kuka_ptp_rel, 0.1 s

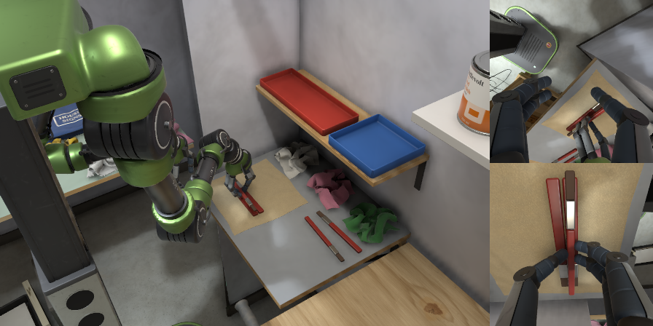R joints -50 12 78 -32 -65 -124, 443 132 936, -1 0 -100, -100 -3 1, 8, tips 0 -13 145, 12 13 146, -12 11 147. L joints -14 -39 131 -33 -63 -123, 292 225 1002, 8 -1 -100, 83 56 6, 59, tips 0 39 145, 12 -38 147, -12 -38 147. Torso joints 816. Base. Camera -50 -884 1997, 35 68 -64, 86 -50 -7

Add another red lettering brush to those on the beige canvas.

R: PTP_REL {A1 0.04, A2 0.01, A3 -0.13, A4 0.20, A5 0.32, A6 -0.48}
R: GRIP(0.0)
L: GRIP(59.6)
